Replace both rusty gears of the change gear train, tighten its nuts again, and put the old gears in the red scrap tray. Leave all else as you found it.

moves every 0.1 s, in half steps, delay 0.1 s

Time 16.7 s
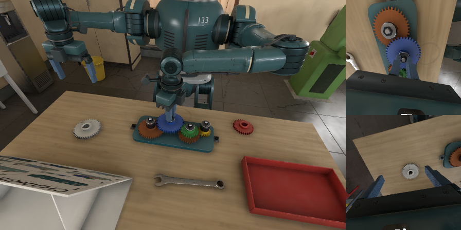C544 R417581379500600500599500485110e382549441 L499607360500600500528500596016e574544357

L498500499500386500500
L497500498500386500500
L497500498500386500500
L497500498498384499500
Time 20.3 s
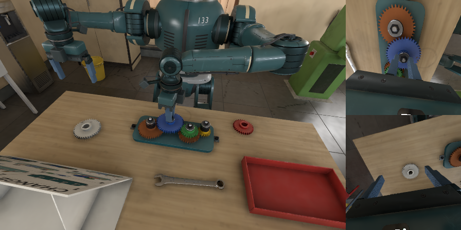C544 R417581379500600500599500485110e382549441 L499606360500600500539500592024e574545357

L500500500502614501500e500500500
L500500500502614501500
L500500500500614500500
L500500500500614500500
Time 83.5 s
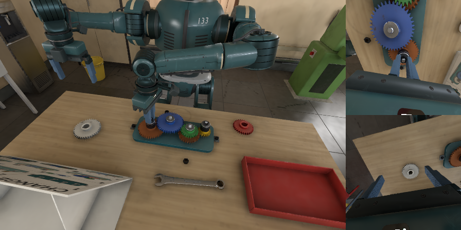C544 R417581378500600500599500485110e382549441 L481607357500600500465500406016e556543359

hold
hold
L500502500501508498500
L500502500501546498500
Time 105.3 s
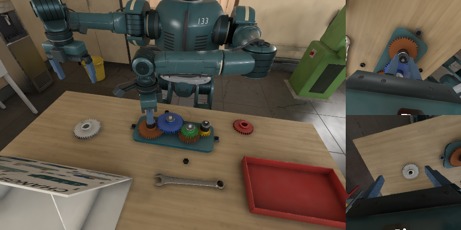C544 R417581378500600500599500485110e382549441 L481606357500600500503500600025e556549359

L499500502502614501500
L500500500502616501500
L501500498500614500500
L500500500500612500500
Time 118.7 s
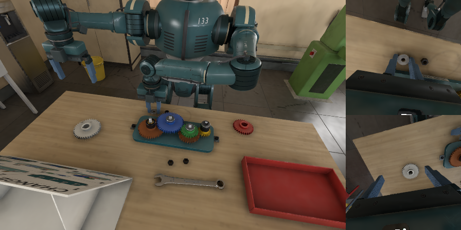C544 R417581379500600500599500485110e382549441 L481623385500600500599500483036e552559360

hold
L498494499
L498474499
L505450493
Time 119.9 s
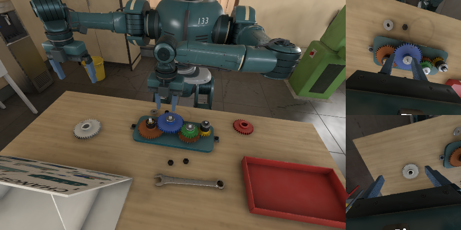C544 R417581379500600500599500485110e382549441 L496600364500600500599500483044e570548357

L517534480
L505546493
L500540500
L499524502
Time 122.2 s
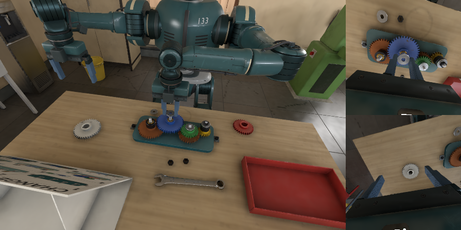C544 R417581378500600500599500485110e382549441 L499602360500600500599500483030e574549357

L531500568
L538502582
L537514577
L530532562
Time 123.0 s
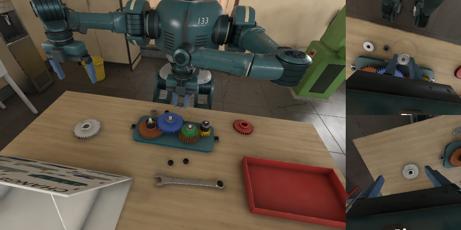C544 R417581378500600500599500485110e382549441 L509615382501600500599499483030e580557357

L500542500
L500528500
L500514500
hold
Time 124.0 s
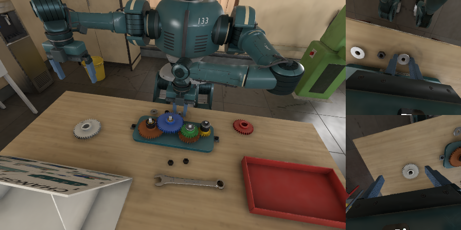C544 R417581379500600500599500485110e382549441 L509623382500600500599500483030e580560358

L500502500
L500504500
hold
L500494500
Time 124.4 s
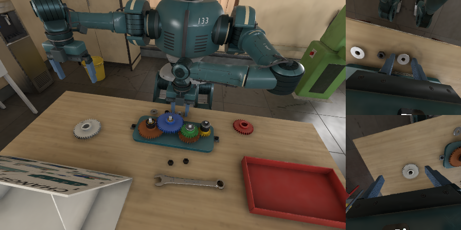C544 R417581379500600500599500485110e382549441 L509623382500600500599500483044e580560358

L500474500
L500448500
L500428500
L501424491
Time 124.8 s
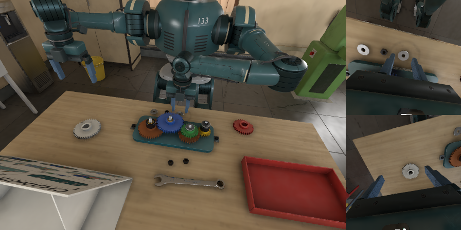C544 R417581379500600500599500485110e382549441 L509616382500600500599500483044e580558357

L505430472
L512444448
L519460421
L523474404
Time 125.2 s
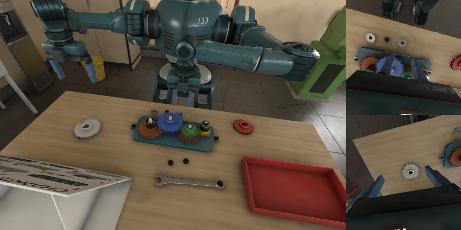C544 R417581379500600500599500485110e382549441 L511601371500600500599500483044e585549358

L523480404
L521486417
L516502431
L513522450
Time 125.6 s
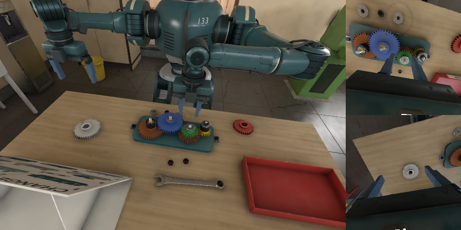C544 R417581379500600500599500485110e382549441 L515598353500600500599500483044e591549359

L507542473
L503548492
L500540500
L499524502
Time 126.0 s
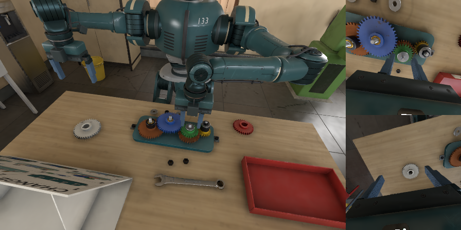C544 R417581378500600500599500485110e382549441 L516606350500600500599500483044e591553359

L500510500
L500504500
hold
L499500502500500500480
hold
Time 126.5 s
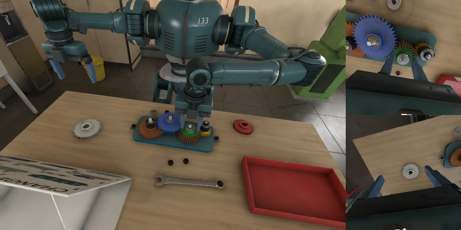C544 R417581378500600500599500485110e382549441 L516609350500600500599500483044e591554359

hold
hold
hold
L500490500
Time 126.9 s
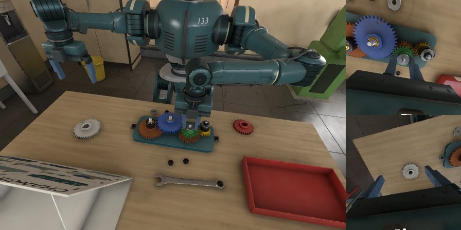C544 R417581378500600500599500485110e382549441 L516609350500600500599500483030e591554359

L500476500500500500492
L500468500
L501468498
L501480498
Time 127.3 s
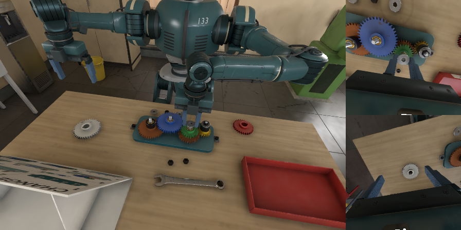C544 R417581379500600500599500485110e382549441 L516604350500600500599500483030e591552359

L498492499
hold
L500500500
L501500498
L508502481
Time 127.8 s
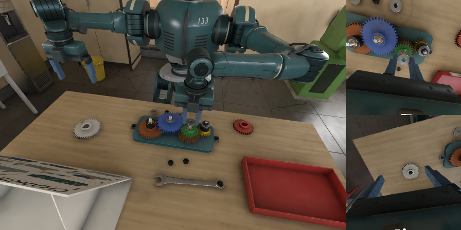C544 R417581378500600500599500485110e382549441 L516602350500600500599500483030e591551359

L514504459
L525508430
L534510406e506496502
L537514401e506502502
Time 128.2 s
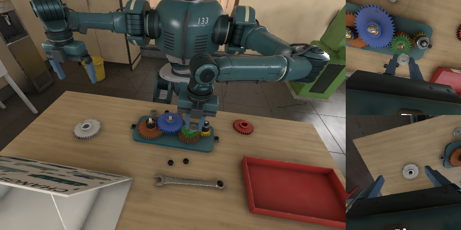C544 R417581379500600500599500485110e382549441 L519603342500600500599500483030e592552360

L531518414e500510500
L521540442e497520498
L510562468e496526499
L504574488
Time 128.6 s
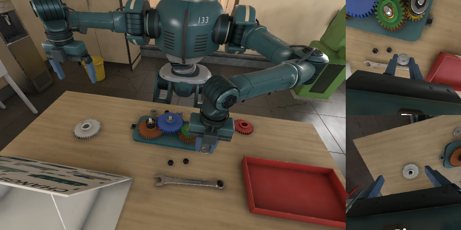C544 R417581378500600500599500485110e382549441 L525607324500600500599500484030e592553360

L501566496
L500552500
L499534502
L499516502
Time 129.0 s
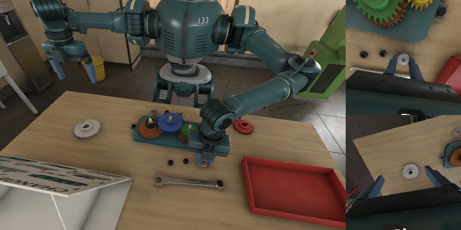C544 R417581378500600500599500485110e382549441 L526621322500600500599500483030e591560360

L500506500
hold
hold
L500500500500500500500
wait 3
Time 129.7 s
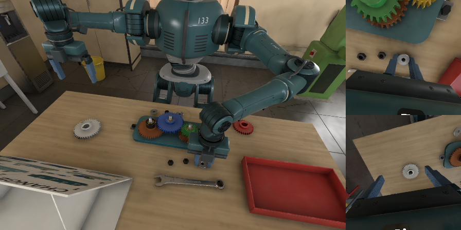C544 R417581379500600500599500485110e382549441 L526623322500600500599500483030e591560360

L500502500500500500514
hold
L502504501
hold
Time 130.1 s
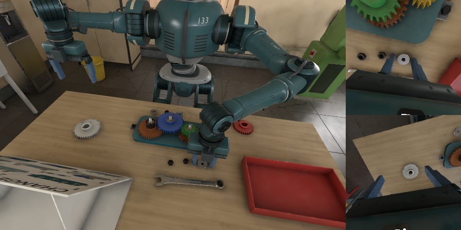C544 R417581379500600500599500485110e382549441 L526623322500600500599500483044e591561360

L502500501
L502480501
L499456502
L496432502500498500505
L493426507
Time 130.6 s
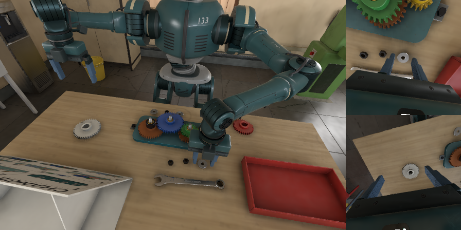C544 R417581378500600500599500485110e382549441 L526619323500600500599500483044e592559360

L480436525500500500497
L463452550
L447466573
L435472589
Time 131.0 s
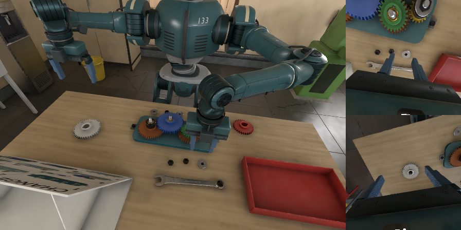C544 R417581378500600500599500485110e382549441 L522605328500600499599500484046e591553359

L432474594
L430474593
L438480581
L448488571
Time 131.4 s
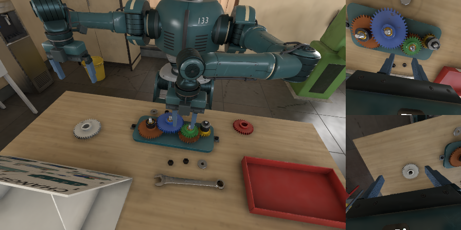C544 R417581379500600500599500485110e382549441 L508600347500600499599500484046e583550358

L462512554
L474536538
L487552518
L497552505
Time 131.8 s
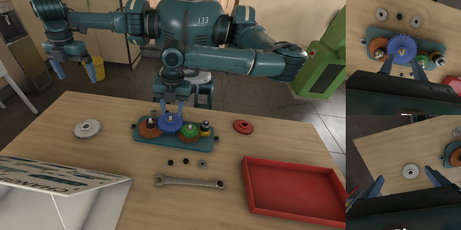C544 R417581379500600500599500485110e382549441 L499603360500600499599500484046e574552357

L500542500
L500526500
L500514500
L500504500500500500479
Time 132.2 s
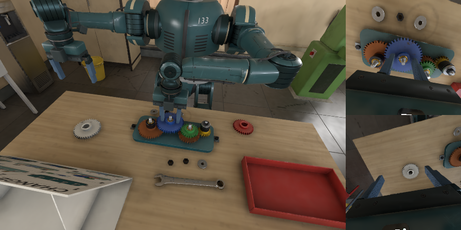C544 R417581378500600500599500485110e382549441 L499610360500600500599500484046e574555357

hold
hold
hold
L500494500
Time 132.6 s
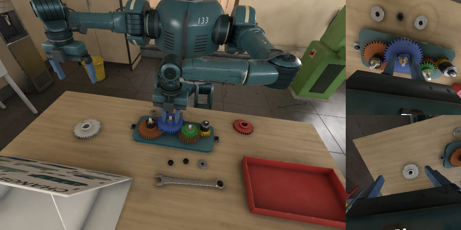C544 R417581378500600500599500485110e382549441 L499611360500600500599500484035e574555357

L500474500
L498450499
L498438499
L500440500
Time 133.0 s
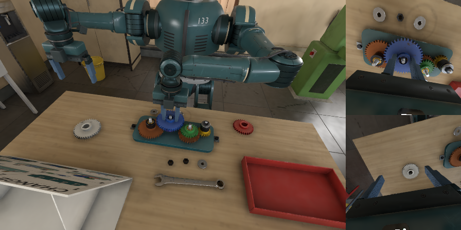C544 R417581378500600500599500485110e382549441 L499607360500600500599500484035e574553357

L500464500
L500486500
hold
hold
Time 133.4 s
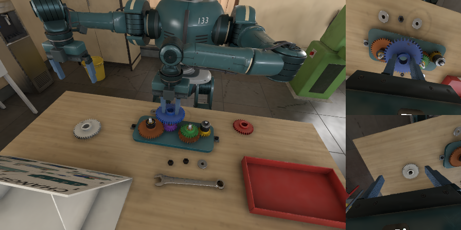C544 R417581378500600500599500485110e382549441 L499599360500600500599500484035e574549357

L522496500
L549496500e551492504
L583496500
L608496500
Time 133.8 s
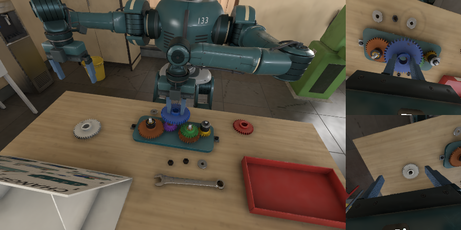C544 R417581378500600500599500485110e382549441 L505599360500600500599500484035e579549357

L621498502
L624498501
L628498502501500498500
L626496501
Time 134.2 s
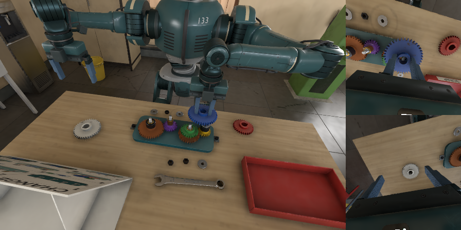C544 R417581378500600500599500485110e382549441 L534599360500600500599500484035e610550367

L626496501
L625496499e602500588
L624498501e592498596
L624498501
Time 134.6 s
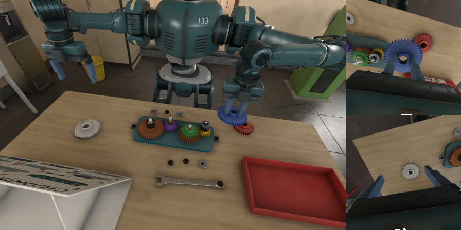C544 R417581378500600500599500485110e382549441 L558599360500600500599500484035e627551380

L626498501
L624498501
L616496501
L604498502
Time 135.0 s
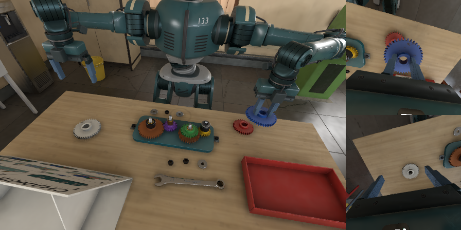C544 R417581378500600500599500485110e382549441 L584600360500600500599500484035e643553402

L586512499
L567528498
L539550500
L513566502
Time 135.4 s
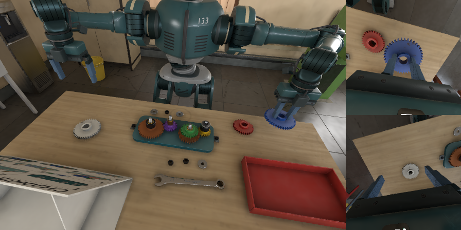C544 R417581378500600500599500485110e382549441 L601604360500600500599500484035e648554418

L502568501
L500556500
L500538500
L499522502
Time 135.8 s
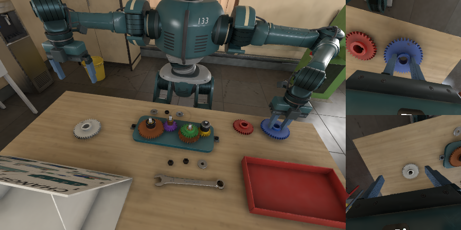C544 R417581378500600500599500485110e382549441 L601618360500600500599500484035e648554419

L497510500
hold
hold
L500498500
hold
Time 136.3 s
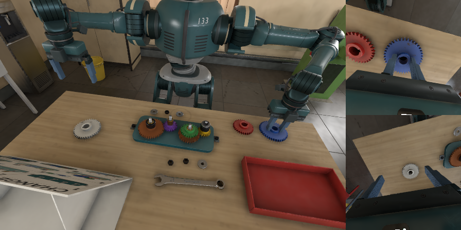C544 R417581378500600500599500485110e382549441 L601620360500600500599500484035e648555418

hold
L500502500500500500514
L500498500500500500511
L500480500
L496458499
L475450497
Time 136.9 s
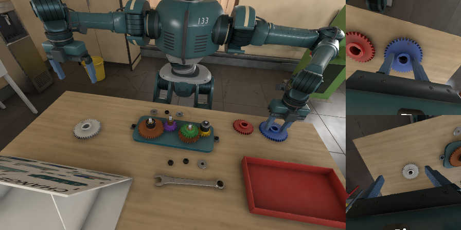C544 R417581378500600500599500485110e382549441 L601619360500600500599500484049e648555418

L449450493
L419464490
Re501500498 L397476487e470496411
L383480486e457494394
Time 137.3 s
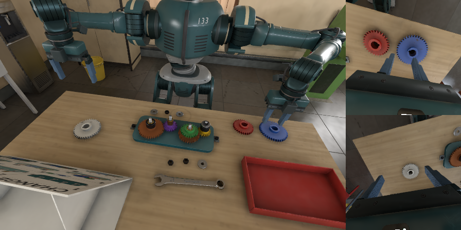C544 R417581379500600500599500485110e382549441 L591609359500600500599500484046e646555411

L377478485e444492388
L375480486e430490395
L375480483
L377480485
